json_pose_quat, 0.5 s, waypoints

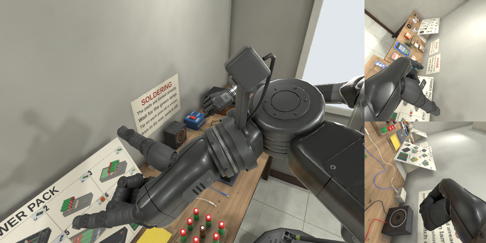R 565 -64 992, 68 26 -69, -1 94 34, 0, tips 25 43 80, 18 46 124, 6 44 75, -10 40 66, -22 39 60. L 390 520 1294, 98 15 -14, 20 -88 43, 72, tips 15 12 123, 15 -105 124, 6 -44 75, -10 -40 66, -21 -39 60. Base. Camera 200 607 1487, 49 -67 -56, -83 -55 -7
{"right": {"position": [0.565, -0.064, 0.992], "rotation": [0.358, 0.060, 0.917, 0.164], "gripper": 0.000, "thumb": [0.025, 0.043, 0.080], "index": [0.018, 0.046, 0.124], "middle": [0.006, 0.044, 0.075], "ring": [-0.010, 0.040, 0.066], "little": [-0.022, 0.039, 0.060]}, "left": {"position": [0.390, 0.520, 1.294], "rotation": [0.095, 0.721, 0.223, 0.650], "gripper": 0.072, "thumb": [0.015, 0.012, 0.123], "index": [0.015, -0.105, 0.124], "middle": [0.006, -0.044, 0.075], "ring": [-0.010, -0.040, 0.066], "little": [-0.021, -0.039, 0.060]}, "base": [0.000, 0.000, 0.000]}

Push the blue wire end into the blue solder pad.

{"right": {"position": [0.526, -0.061, 0.956], "rotation": [0.191, 0.045, 0.963, 0.185], "thumb": [0.025, 0.044, 0.080], "index": [0.015, 0.048, 0.124]}, "left": {"position": [0.389, 0.520, 1.294], "index": [0.015, -0.106, 0.124], "ring": [-0.009, -0.040, 0.066]}}
